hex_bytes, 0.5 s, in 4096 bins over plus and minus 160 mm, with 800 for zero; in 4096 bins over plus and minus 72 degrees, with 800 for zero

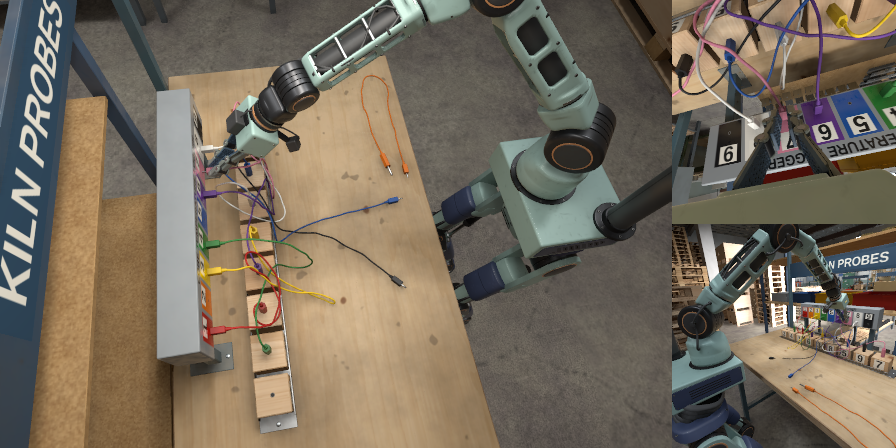R -224 792 493, -63 77 -11, 17 0 -99, 12. Base. Camera 1008, 4 91 41, 100 -4 0

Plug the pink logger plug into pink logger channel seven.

74B8048D2800800800FF67FC800800
